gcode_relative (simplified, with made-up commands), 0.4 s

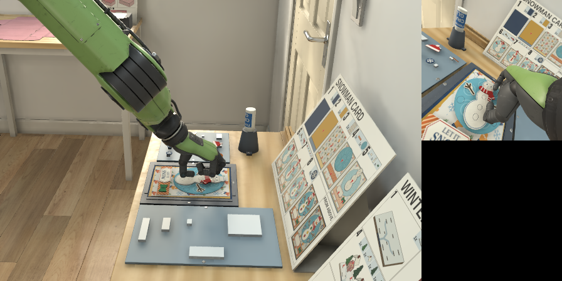R 241 -550 22, 7 -3 -100, -5 -100 3, 19, tips 17 23 107, 17 71 107, 6 43 74, -10 40 66. Base. Camera -787 -414 645, 88 -13 -45, -14 -99 2

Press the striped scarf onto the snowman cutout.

G91 G1 X1.6 Y3.1 Z2.0 A0.5 B-0.7 C1.3 S19.1
